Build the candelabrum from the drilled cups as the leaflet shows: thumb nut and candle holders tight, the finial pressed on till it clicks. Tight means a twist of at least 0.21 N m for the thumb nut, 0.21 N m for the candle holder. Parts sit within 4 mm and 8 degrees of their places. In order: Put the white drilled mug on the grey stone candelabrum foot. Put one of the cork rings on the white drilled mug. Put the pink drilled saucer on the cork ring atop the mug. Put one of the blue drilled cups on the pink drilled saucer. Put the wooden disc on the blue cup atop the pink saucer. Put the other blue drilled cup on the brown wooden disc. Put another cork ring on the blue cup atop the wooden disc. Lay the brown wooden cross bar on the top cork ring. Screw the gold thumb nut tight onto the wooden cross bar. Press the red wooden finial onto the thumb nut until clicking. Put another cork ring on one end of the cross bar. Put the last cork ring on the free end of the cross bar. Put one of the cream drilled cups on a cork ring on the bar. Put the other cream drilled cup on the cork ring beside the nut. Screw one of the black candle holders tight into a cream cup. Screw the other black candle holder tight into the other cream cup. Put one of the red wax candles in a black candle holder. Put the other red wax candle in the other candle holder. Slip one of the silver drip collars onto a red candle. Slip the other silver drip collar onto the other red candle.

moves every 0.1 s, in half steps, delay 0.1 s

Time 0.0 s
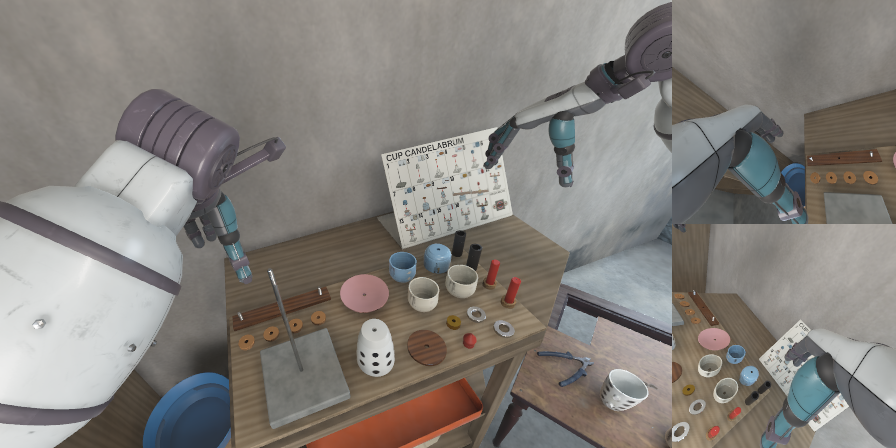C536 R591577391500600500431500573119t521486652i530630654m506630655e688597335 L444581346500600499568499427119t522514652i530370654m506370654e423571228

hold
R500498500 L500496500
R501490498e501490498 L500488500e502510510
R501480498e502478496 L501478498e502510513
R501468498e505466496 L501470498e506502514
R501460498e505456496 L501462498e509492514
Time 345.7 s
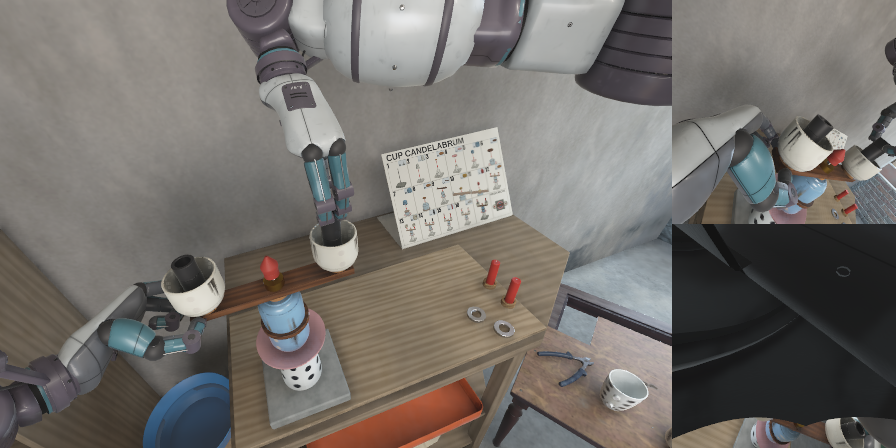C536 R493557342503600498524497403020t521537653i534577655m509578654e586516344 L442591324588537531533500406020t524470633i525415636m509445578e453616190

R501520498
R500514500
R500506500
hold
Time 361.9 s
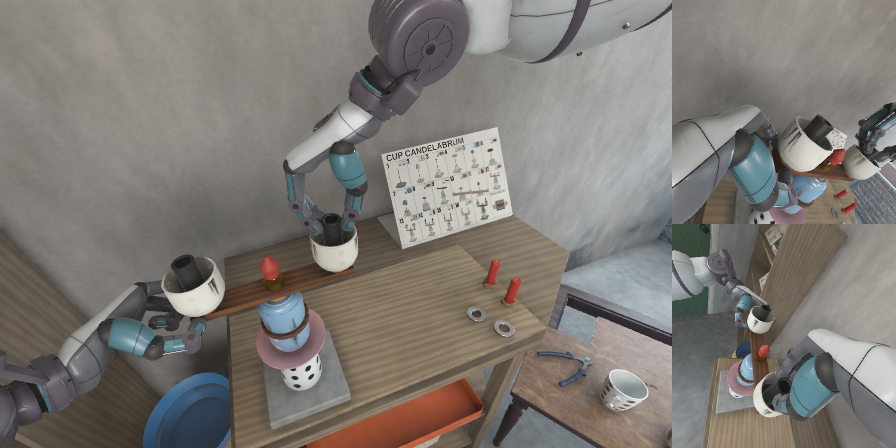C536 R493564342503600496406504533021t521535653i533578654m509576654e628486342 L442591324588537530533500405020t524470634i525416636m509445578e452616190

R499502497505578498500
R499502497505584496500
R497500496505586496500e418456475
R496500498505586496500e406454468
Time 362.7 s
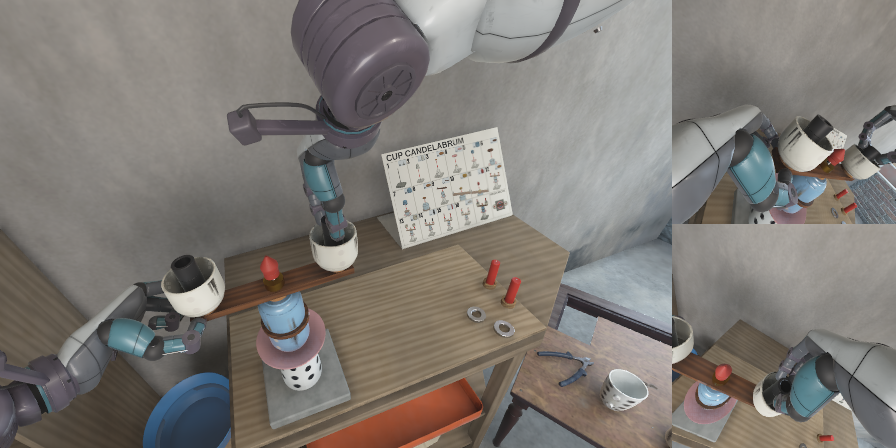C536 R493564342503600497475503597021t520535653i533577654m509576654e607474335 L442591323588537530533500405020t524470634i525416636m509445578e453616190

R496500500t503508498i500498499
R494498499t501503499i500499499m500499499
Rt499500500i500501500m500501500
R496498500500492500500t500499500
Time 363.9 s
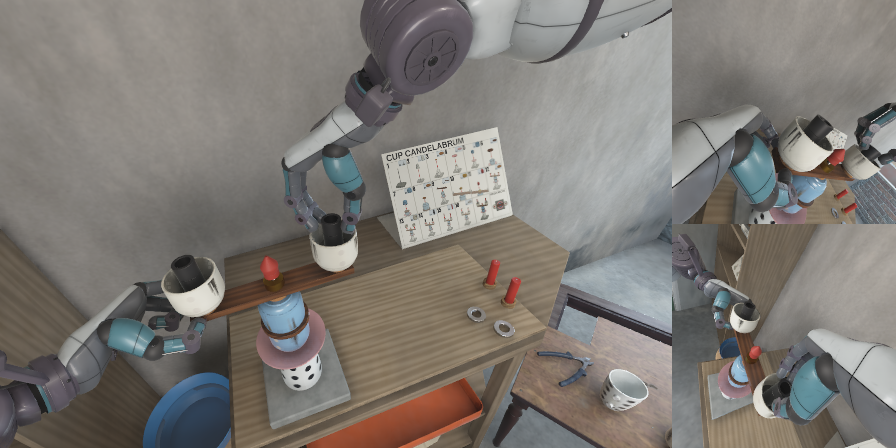C536 R492563342504600498407504536034t520529653i534584654m509584654e628490343 L442591324588537530533500406020t524470634i525416636m509445578e452616190

R501500503494428503500i500501500
R501504503495428502500
R499502502495424502500e481570519
R498502499495420502500
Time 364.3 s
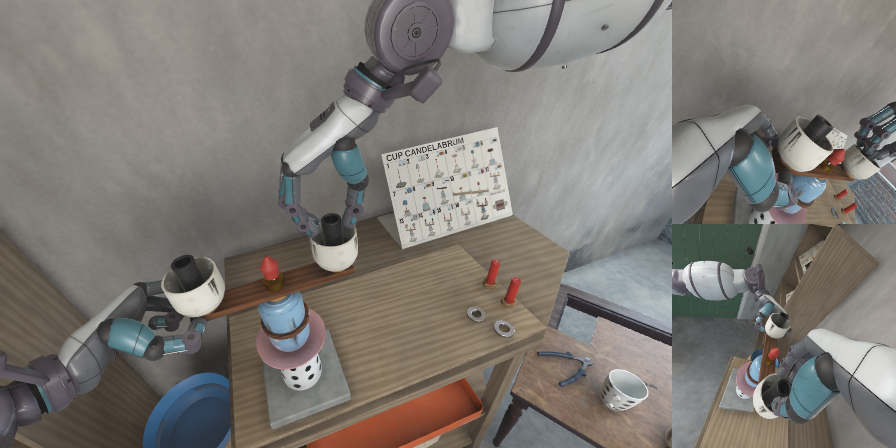C536 R492563342503600498400503493034t521530653i534585654m509585654e629500347 L442591324588537530533500406020t524470634i525416636m509445578e452616190

R498500499495416502500
R498502499496408500500e425558510
R498502499496398500500
R498502499496392500500e387534494
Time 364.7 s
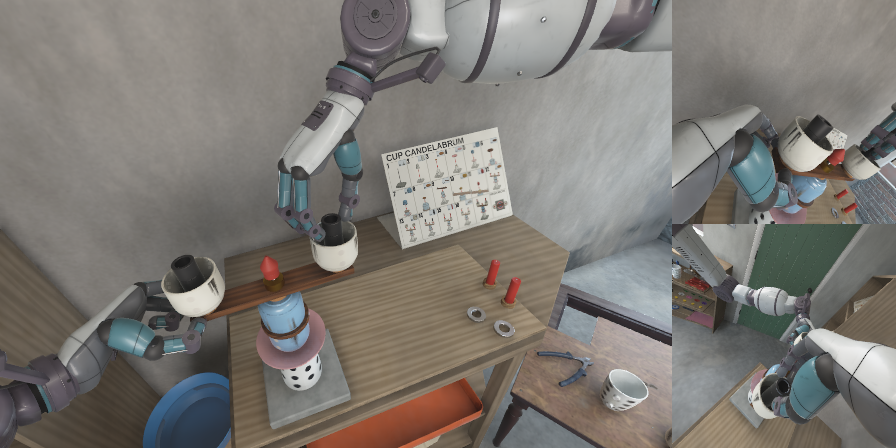C536 R493563342502600498427500432034t521531653i534585654m509585654e615516350 L442591324588537530533500406020t524470634i525416636m509445578e452616190

R498502499494390499500
R496498498496390498500e374510476
R497502496496396498500
R497498496499430497500
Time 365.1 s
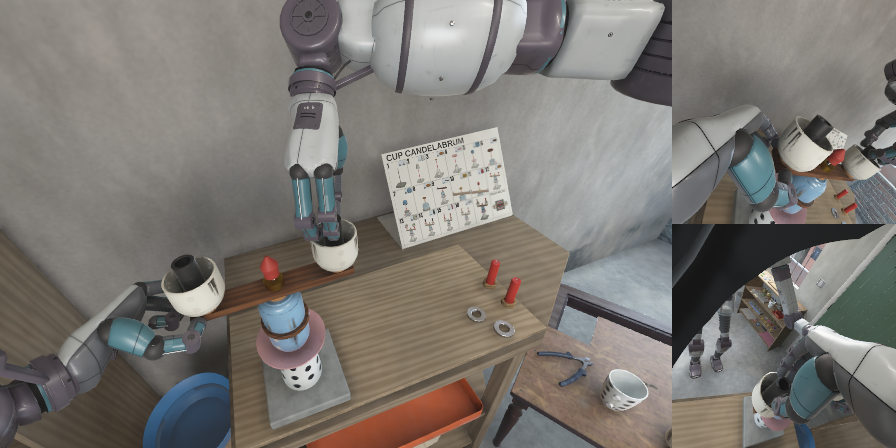C536 R492563342501600497495497400034t521531653i534585654m509585654e592520347 L442591324588537530533500405020t524470634i525416636m509445578e452616190

R499500497500468496500e459494487
hold
hold
hold
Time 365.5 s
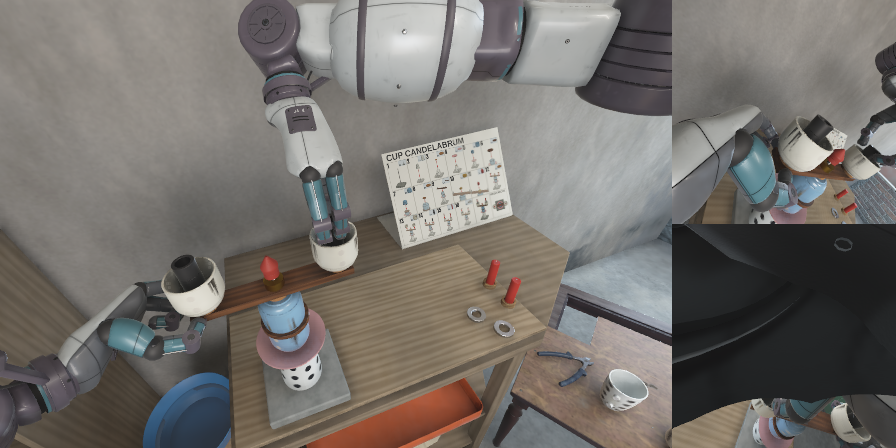C536 R492563342503600497517497402034t521531653i534585654m509585654e587519345 L442591324588537530533500405020t524470634i525416636m509445578e452616190

hold
R503500499t500503500i500498500m500497500
R507500499500502500500t500504500i500496500m500495500
Rt500504500m500495500
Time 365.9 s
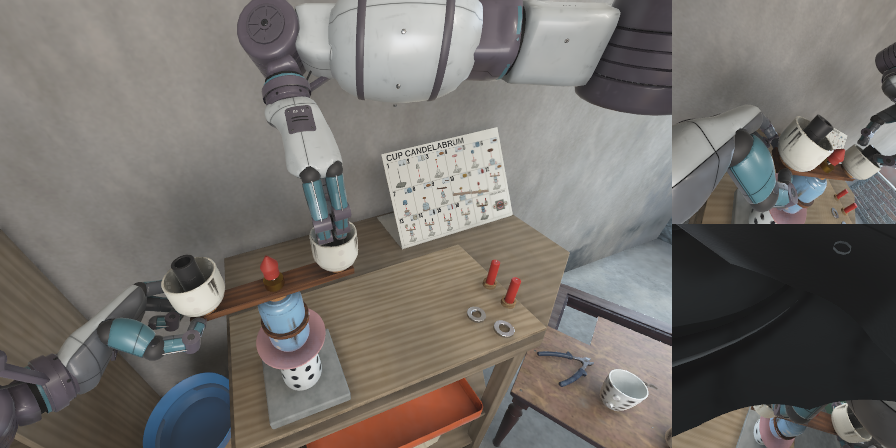C536 R492563342503600497517497402033t521531653i534585654m509585654e587519345 L442591324588537530533500405020t524470634i525416636m509445578e452616190

Rt500504500i500496500m500495500
R500502500t500504500i500496500m500495500
R500502500500502500500t500499500m500499500
Rt500498500i500496500
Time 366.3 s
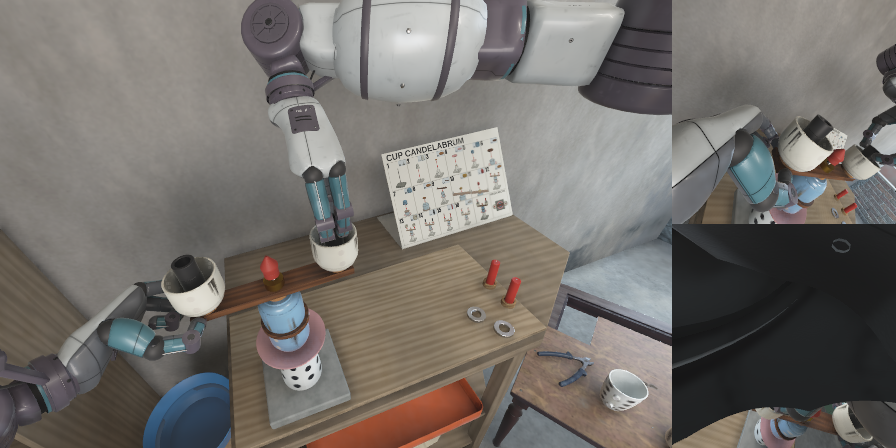C536 R493563342503600497516497401024t521535653i534579654m509579655e588519345 L442591324588537530533500405020t524470634i525416636m509445578e452616190

R502500501500508500500t500503499i500501500m500498499
R500500500500532500500t501508499i500500499m500496499
R499500502503562499500i500499500e562496515
R502500501503580499500t501506499i499498499
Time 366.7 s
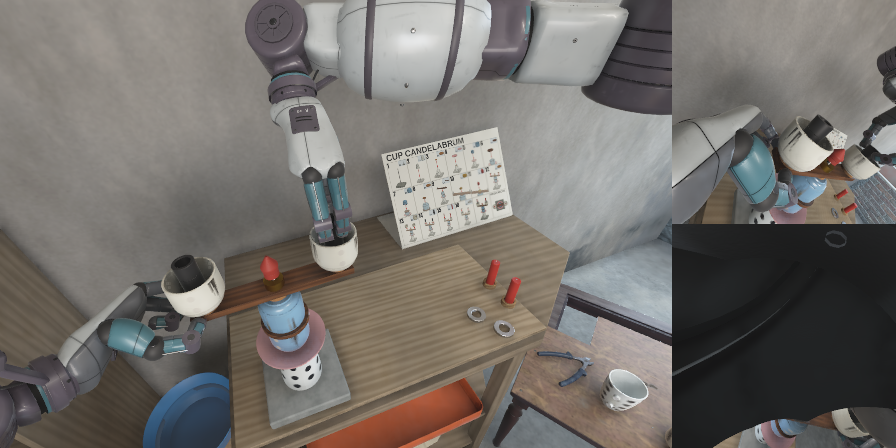C536 R493563342503600497507497400024t521535653i534579654m509578655e591519346 L442591324588537530533500405020t524470634i525416636m509445578e452616190

R504498500503586499500t501505499i499497500e595486517
R503502499502588501500t501506499i499496499m500496498
R502500501502588501500t502507498e599476510
R502500501502588501500t502508498m499495498
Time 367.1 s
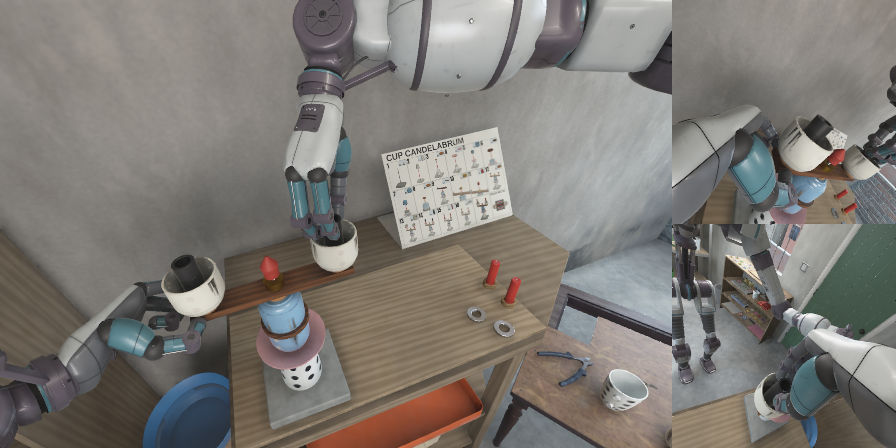C536 R493563342505600498451501413022t521536653i533579654m509578655e608517349 L442591324588537530533500405020t524470634i525416636m509445578e453616190

R502500501502586501500e587460499
R503500499504584502500
R503500499504584502500e561440487
R501500498504580502500
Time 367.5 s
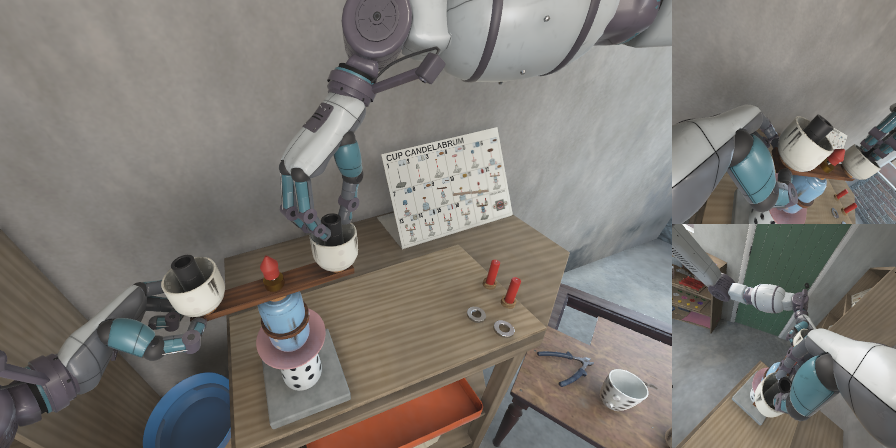C536 R493564342505600497407503463021t521537653i533579654m508578654e626506348 L442591324588537530533500405020t524470634i525416636m509445578e452616190

R501500498504576502500e531430480
R500500500504572502500e514428478
R500500500504570500500
R500500500503570499500e488430476
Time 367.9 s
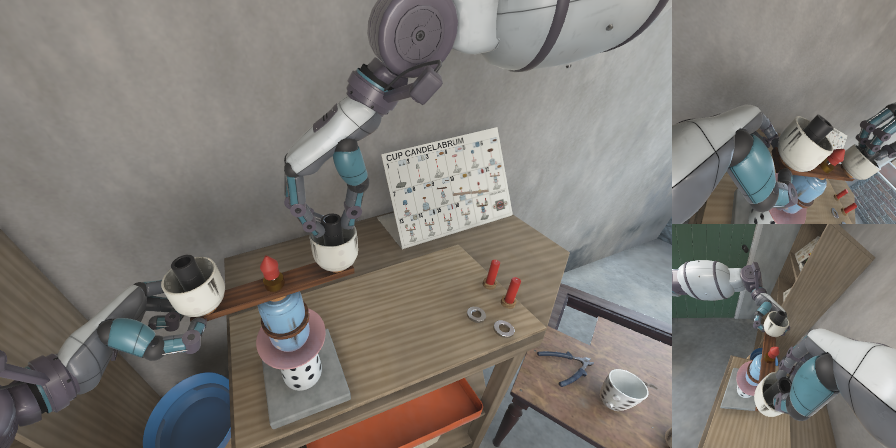C536 R493564342504600497400504509021t521536653i533579654m508578654e630495345 L442591324588537530533500405020t524470634i525416636m509445578e453616190

R500502500504572497500e479454484
R500500500504574497500e467470489
R500502500505578498500
R500500500505584498500 Lt499490496
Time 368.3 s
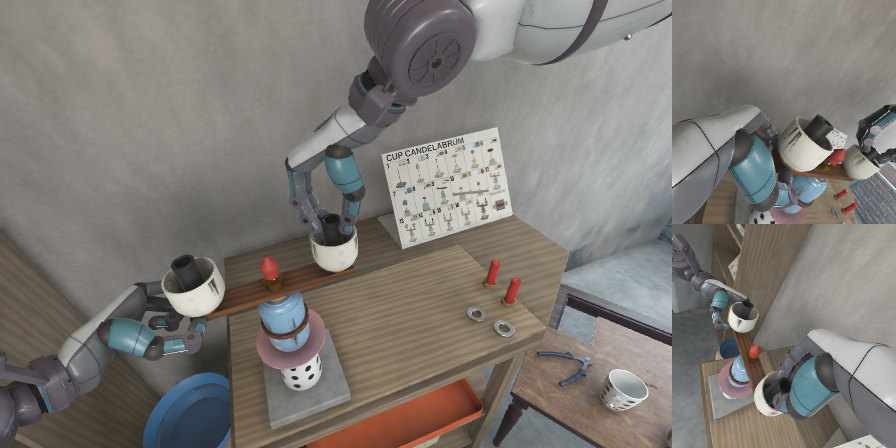C536 R493564342503600496417505556021t521536653i533579654m508577654e626486342 L442591324588537530533500405020t524470634i525416636m509445578e453616190

R500500500505586496500e420454476
R500500500505586496500
R500500500505564496500t500508498i499496499
hold
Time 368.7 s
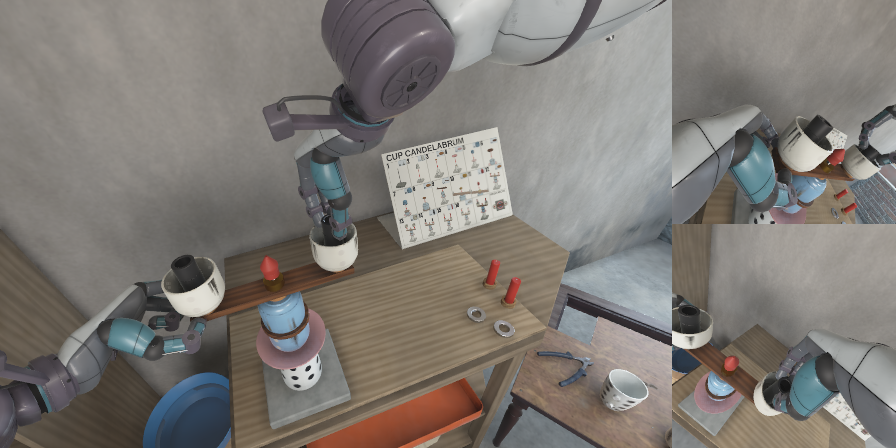C536 R493564342502600496462505593021t522536653i534579654m508577654e613478338 L442591324588537530533500405020t524470633i525415636m509445578e453616190

R501500503502508496500
Rt500505499i500497499m501498499
Ri500498499
R499500502t500502500i500499500m500499500
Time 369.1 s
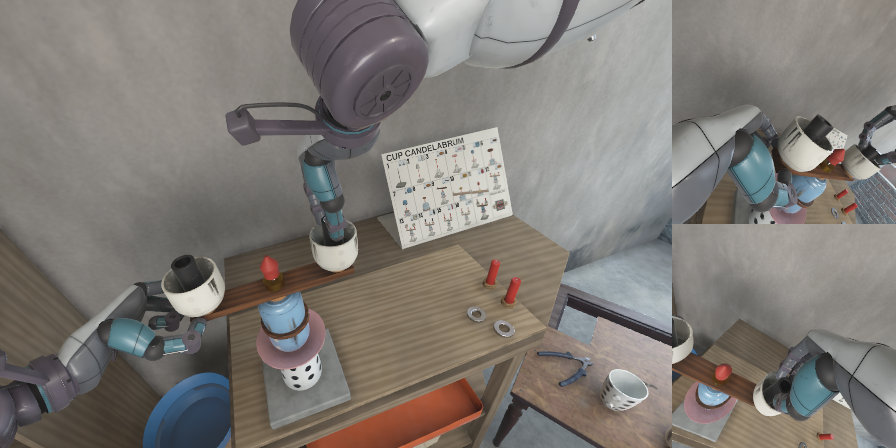C536 R493564342503600497475504597021t521536653i534578654m509577654e608477337 L442591323588537530533500406020t524470633i525416636m509445578e453616190

R497498501t500501500i499500500m499500500
R497498501500498500500t500500499i500501500
R497498501500496500500t500500499i500501500m500501500
R497500501499470502500t500499500i500502500m500502500e530506507
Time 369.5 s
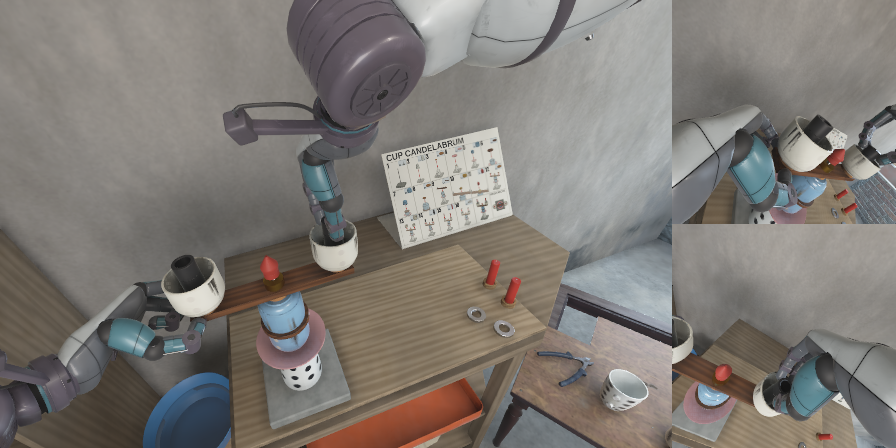C536 R493564342503600497475504597024t521534653i533579654m508578654e608477337 L442591324588537530533500406020t524470633i525416636m509445578e453616190

R497500501497430501500t500499500i500503500m500503500
R502500501496408503500t501496500i500505500m500505499e586540525
R504500502495406504500e583534519
R502500501495412504500i500502500m500503500
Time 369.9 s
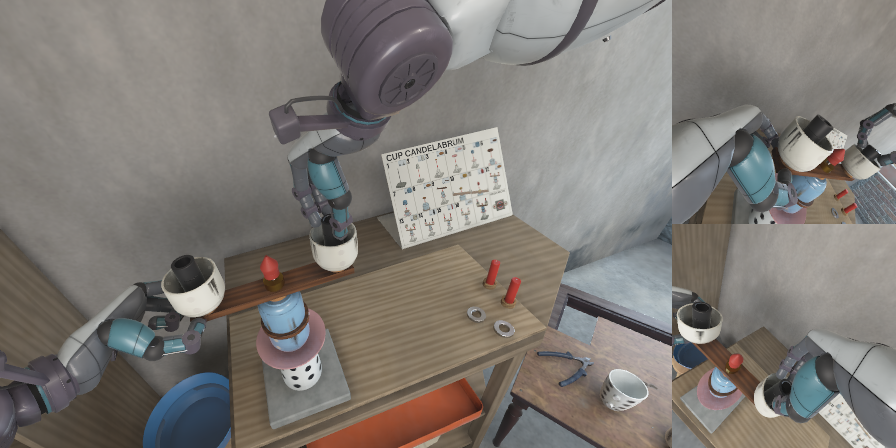C536 R493564342504600497434505575030t521531653i533583654m508582654e621483341 L442591324588537530533500406020t524470633i525416636m509445578e452616190

R497496501495420504500t500500501i500501500m500502500
R498502499495426504500t500501500e536558522
R499502502495428504500t500501500m501501500
R499502502495428504500
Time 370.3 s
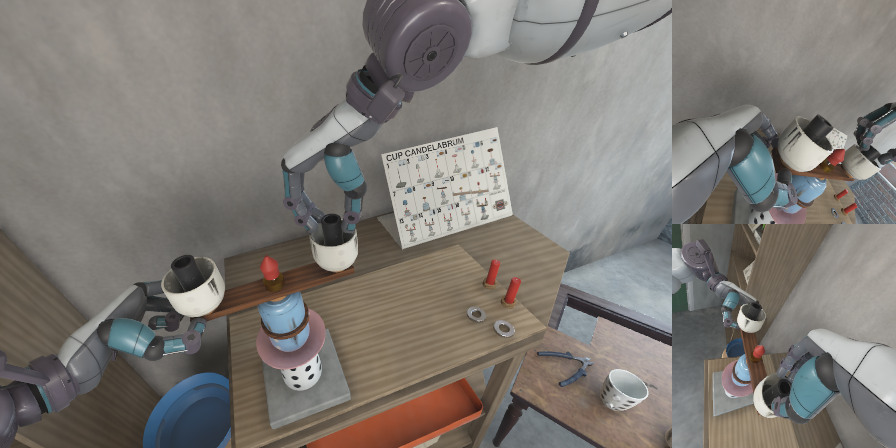C536 R493563342504600498404504528033t521531653i533584654m508584654e629492344 L442591324588537530533500406020t524470633i525415636m509445578e453616190

R499500502496426503500e498570521
R499500502495426502500
R498500499495422502500
R496502498495418502500e451564515
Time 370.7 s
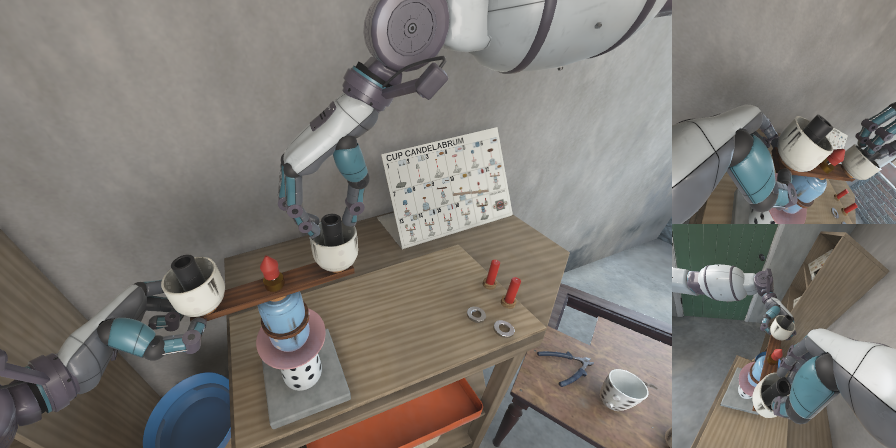C536 R493563342503600498403503477033t521531653i533585654m509585654e627507348 L442591324588537530533500406020t524470633i525415636m509445578e452616190

R498502499495410502500
R498502499496400500500e410548504
R498502499496394500500
R496500498496390500500e380526488
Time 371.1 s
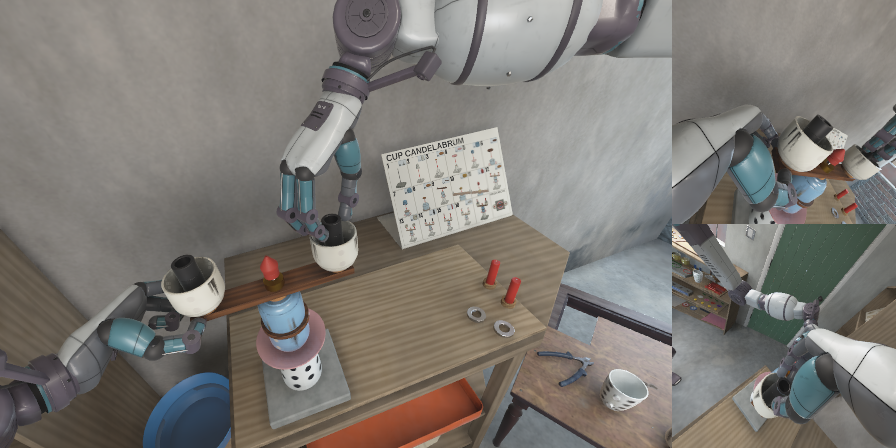C536 R493563342502600498430500429033t521531653i533585654m509585654e616515350 L442591324588537530533500406019t524470633i525415636m509445578e452616190

R497502496496390500500e374512481
R497500496496390498500e375492472
R496500498497416496500
R496500498499458497500
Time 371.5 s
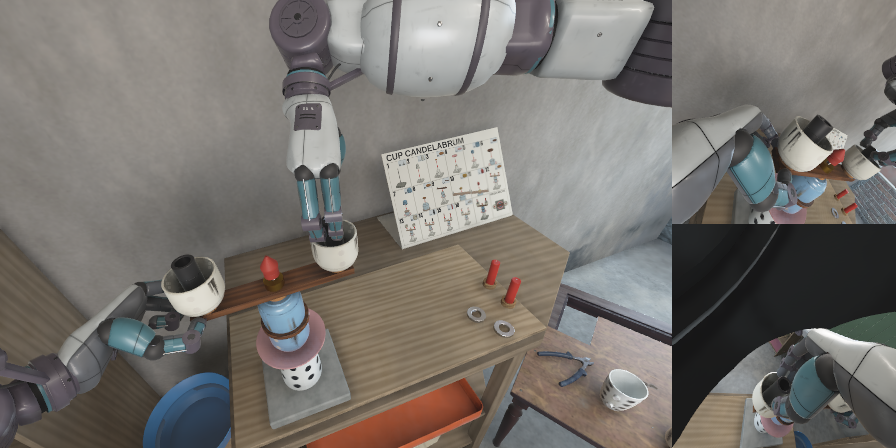C536 R493563342501600497498497400033t521531653i533585654m509585654e594518347 L442591324588537530533500406019t524470633i525415636m509445578e452616190

hold
hold
hold
hold
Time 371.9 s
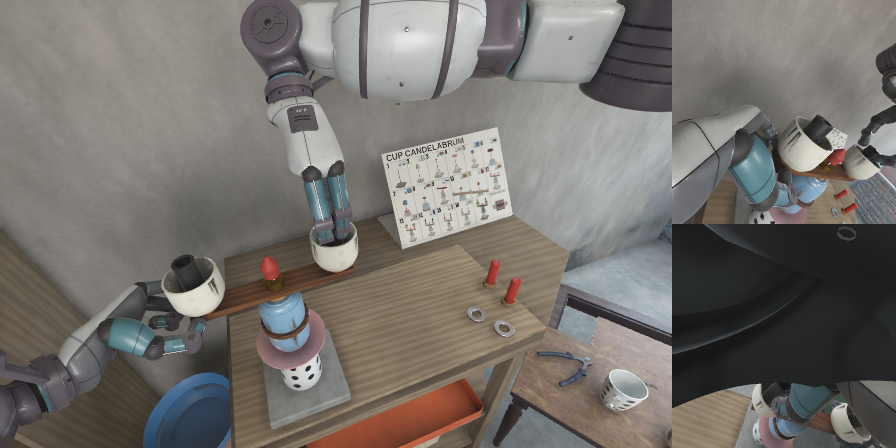C536 R493563342502600497517496401033t521531653i533585654m509585654e588518345 L442591324588538530533500406019t524470633i525415636m509445578e452616190

R501500498501500498500t500502500i500499500m500499500
Rt500505500i500496500m500496500
R504500500
R503502499500502500500t500504500i500496500m500496500
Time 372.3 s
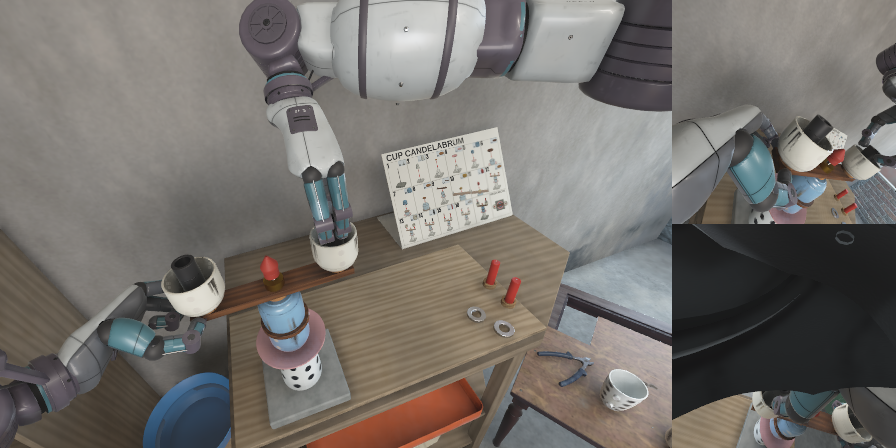C536 R493563342503600497517497401030t522532653i533583654m509584654e588518345 L442591324588537530533500406019t524470633i525415636m509445578e452616190

Rt500503500i500496500m500496500
R500500500500502500500t500499500i500496500
Ri500496500m500499500
R500500500500506500500t500502500i500501500
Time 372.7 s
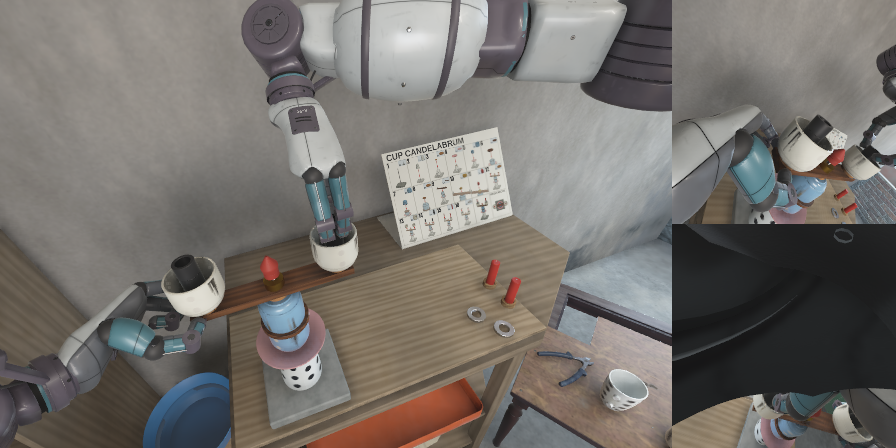C536 R493563342503600497515497401023t521535653i534579654m509579654e588518345 L442591324588537530533500406019t524470633i525415636m509445578e452616190

R499502502500532500500t501507499i500500499m500499500e534494509
R501500503503562499500t501508498i500499499m499498499
R502500501503580499500t501507498e587490519
R503500499503586499500t501507498i499496499m500496498
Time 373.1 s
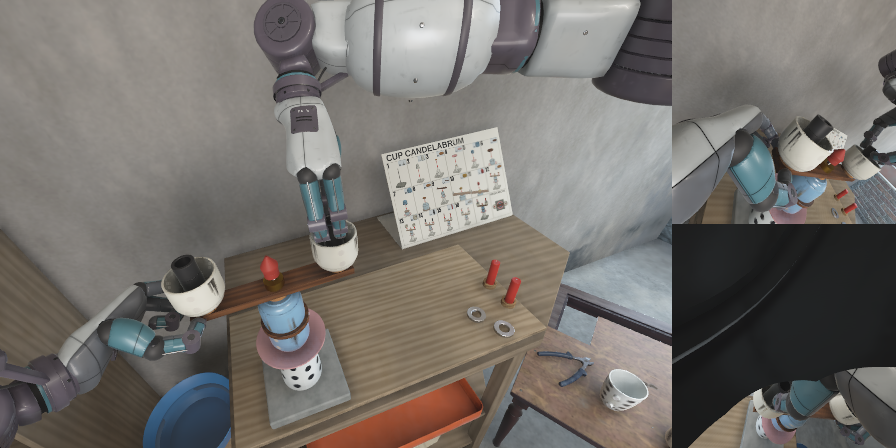C536 R493563342504600498487498401022t521537653i534579654m509579654e598516348 L442591324588537530533500406019t524470633i525415636m509445578e452616190

R503498499502588501500m500496499e600484512
R501498498502588501500t501508498i499496499
R502498501502588501500e594466502
R502500501502588501500
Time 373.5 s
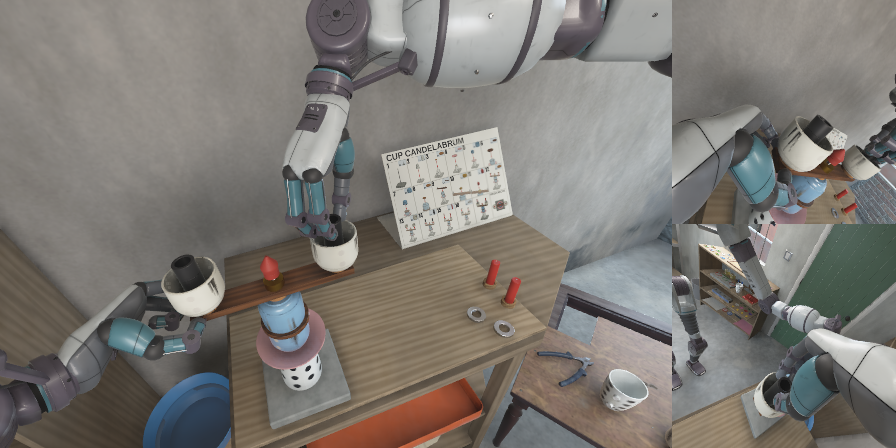C536 R493563342505600498438501421022t521537653i534579654m509579654e612514349 L442591324588537530533500406019t524470633i525415636m509445578e453616190

R501500498504586502500i499496499e575446490
R501500498504584502500
R501500498504578502500e547426480
R500500500504574502500
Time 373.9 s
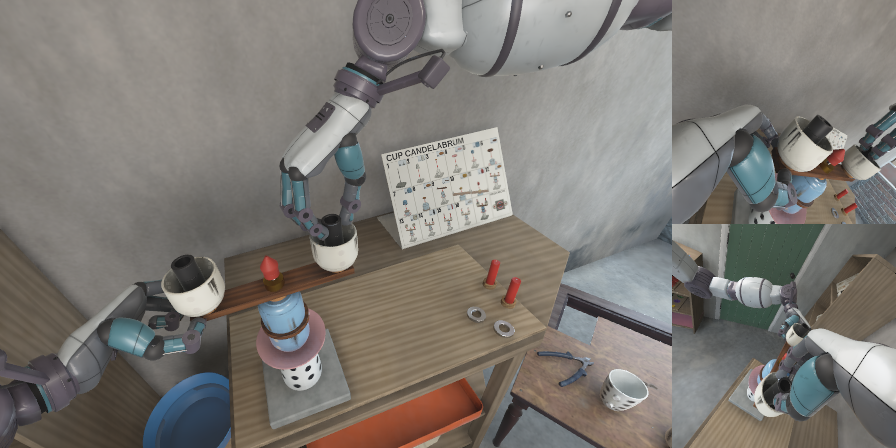C536 R493563342504600497405503470022t521537653i534579654m509579654e626503347 L442591324588537530533500406019t524470633i525415636m509445578e453616190

R500500500504572500500
R500500500503572499500e498416470
R500500500503570499500
R500500500505572498500e474444477 Lt501491497
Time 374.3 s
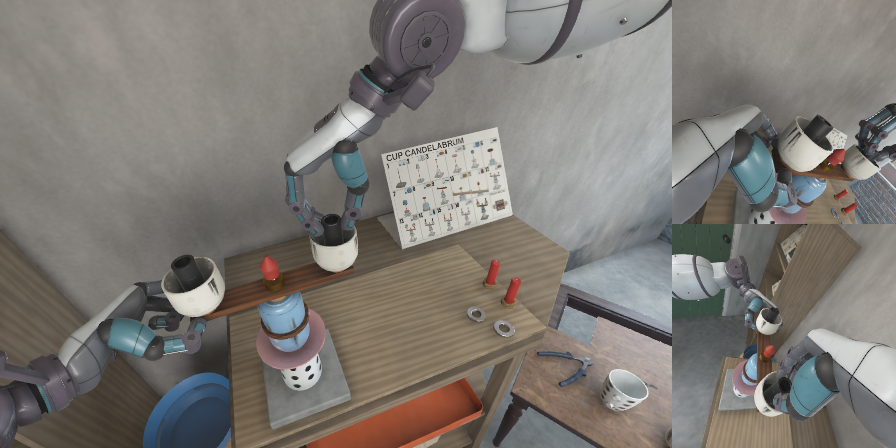C536 R493564342503600496404504527022t521537653i533579654m509579654e628484341 L442591324588537530533500406019t524470633i525415636m509445578e453616190

R500502500505574498500e466468487
R500502500504578497500
R500502500504584497500e433458478
R499500502505586496500e417448469
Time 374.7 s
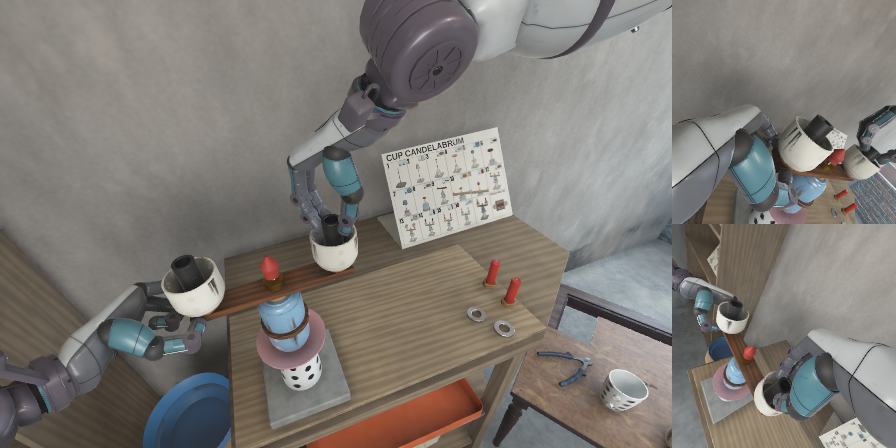C536 R493564342502600496426505567021t521537653i533579654m509579654e623479339 L442591323588537530533500406020t524470633i525416636m509445578e453616190

R499500502506586494500
R499500502505564496500
hold
hold
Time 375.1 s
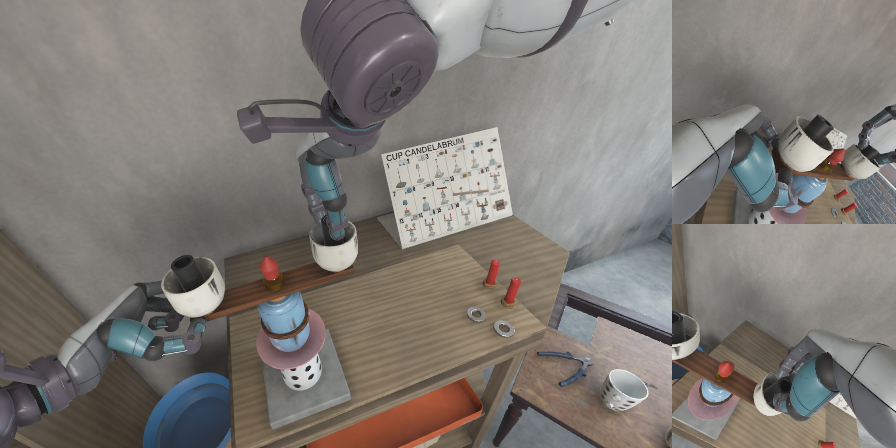C536 R493564342502600496475504597022t521536653i533579654m509578654e607471334 L442591323588537530533500405020t525470634i525416636m509445578e453616190

hold
R499500502501500498500t501507499
R497500501t500503500i500499500m500499500
R497498501t499500500i500501500m500501500
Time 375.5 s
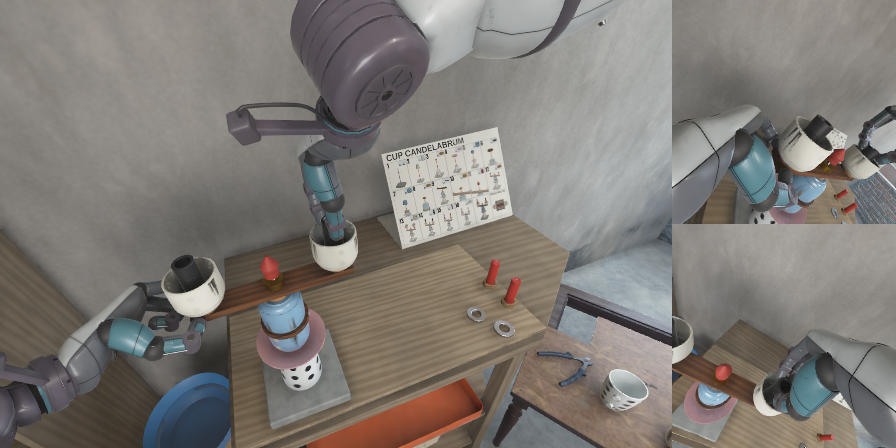C536 R493564342503600497475504597022t521536653i533578654m509578654e606471333 L442591323588537530533500406020t524470634i525416636m509445578e453616190

R497498501500492500500t500500499
R497498501497458501500t500500499i500501500m500501500e541512513
R497500501497422501500t501500500i500502500m500501500
R502500501496408503500t501499500i500503500m500502500e588544531
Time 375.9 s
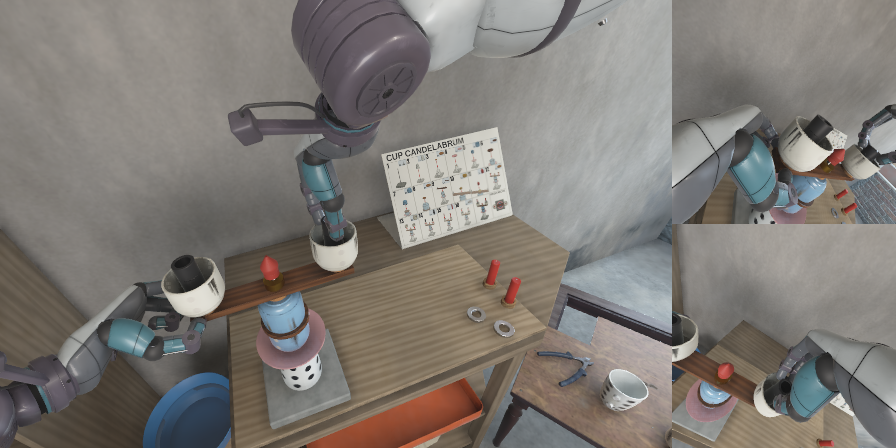C536 R492563342503600497465504593025t520534653i533579654m509580654e609472334 L442591323588537530533500405020t524470634i525416636m509445578e453616190

R505502503495410504500t500497500i500503500m500504500
R503500504495416504500m500503500
R499502502495424504500e550556525
R497502501495428504500i500502500m500502500
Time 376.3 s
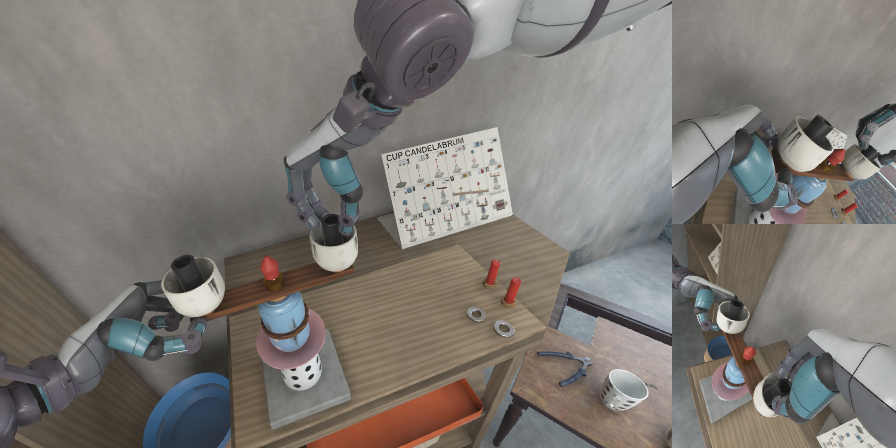C536 R493563342504600498417505555031t521532653i533583654m509583654e624482340 L442591324588537530533500406020t524470634i525416636m509445578e453616190

R499500502496430503500
R500502500496430503500
R500500500495430502500
R500502500495428502500e486572522
